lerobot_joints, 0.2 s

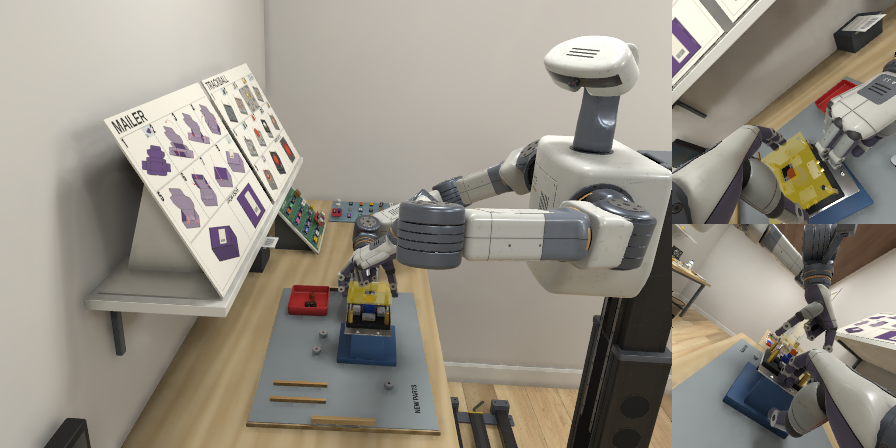R joints 44 49 -64 96 134 -48 -85, 469 -67 932, 0 59 -81, -1 81 59, 36, tips 15 21 125, 23 72 125, 6 73 125, -10 40 66, -21 39 60. L joints 97 24 -105 122 52 -84 105, 470 20 1003, 0 0 -100, -100 -1 0, 92, tips 15 8 124, 24 -98 125, 6 -99 125, -10 -42 56, -22 -41 51. Torso joints 741. Base. Camera 471 1118 1579, 6 -93 -36, -100 -8 2
{"right_j1.pos": 44.1, "right_j2.pos": 48.5, "right_j3.pos": -63.9, "right_j4.pos": 96.1, "right_j5.pos": 134.3, "right_j6.pos": -47.7, "right_j7.pos": -84.8, "right_grip.pos": 38, "right_thumb_x.pos": 15.0, "right_thumb_y.pos": 20.9, "right_thumb_z.pos": 124.5, "right_index_x.pos": 23.4, "right_index_y.pos": 71.9, "right_index_z.pos": 125.0, "right_middle_x.pos": 6.3, "right_middle_y.pos": 72.5, "right_middle_z.pos": 125.2, "right_ring_x.pos": -9.8, "right_ring_y.pos": 39.8, "right_ring_z.pos": 66.1, "right_little_x.pos": -21.4, "right_little_y.pos": 38.7, "right_little_z.pos": 59.6, "left_j1.pos": 96.6, "left_j2.pos": 23.7, "left_j3.pos": -104.9, "left_j4.pos": 121.7, "left_j5.pos": 52.0, "left_j6.pos": -83.9, "left_j7.pos": 104.5, "left_grip.pos": 96, "left_thumb_x.pos": 14.8, "left_thumb_y.pos": 8.4, "left_thumb_z.pos": 123.8, "left_index_x.pos": 24.4, "left_index_y.pos": -98.2, "left_index_z.pos": 124.8, "left_middle_x.pos": 6.1, "left_middle_y.pos": -99.0, "left_middle_z.pos": 125.1, "left_ring_x.pos": -10.4, "left_ring_y.pos": -42.4, "left_ring_z.pos": 55.8, "left_little_x.pos": -22.0, "left_little_y.pos": -41.3, "left_little_z.pos": 50.9, "t1.pos": 741.1, "forward.pos": 0.0, "left.pos": 0.0, "turn_left.pos": 0.0}

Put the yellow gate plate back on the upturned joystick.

{"right_j1.pos": 44.3, "right_j2.pos": 48.2, "right_j3.pos": -64.9, "right_j4.pos": 95.3, "right_j5.pos": 133.2, "right_j6.pos": -47.7, "right_j7.pos": -84.3, "right_grip.pos": 22, "right_thumb_x.pos": 14.8, "right_thumb_y.pos": 20.4, "right_thumb_z.pos": 124.6, "right_index_x.pos": 23.5, "right_index_y.pos": 71.9, "right_index_z.pos": 125.0, "right_middle_x.pos": 6.2, "right_middle_y.pos": 57.3, "right_middle_z.pos": 121.9, "right_ring_x.pos": -9.8, "right_ring_y.pos": 39.8, "right_ring_z.pos": 66.2, "right_little_x.pos": -21.2, "right_little_y.pos": 38.8, "right_little_z.pos": 59.8, "left_j1.pos": 95.8, "left_j2.pos": 23.6, "left_j3.pos": -105.5, "left_j4.pos": 121.1, "left_j5.pos": 51.0, "left_j6.pos": -83.4, "left_j7.pos": 104.5, "left_grip.pos": 80, "left_thumb_x.pos": 14.6, "left_thumb_y.pos": -2.5, "left_thumb_z.pos": 125.9, "left_index_x.pos": 23.7, "left_index_y.pos": -92.3, "left_index_z.pos": 126.3, "left_middle_x.pos": 6.0, "left_middle_y.pos": -95.0, "left_middle_z.pos": 125.1, "left_ring_x.pos": -10.6, "left_ring_y.pos": -42.6, "left_ring_z.pos": 55.6, "left_little_x.pos": -21.5, "left_little_y.pos": -41.3, "left_little_z.pos": 50.8, "t1.pos": 740.5, "forward.pos": 0.0, "left.pos": 0.0, "turn_left.pos": 0.0}
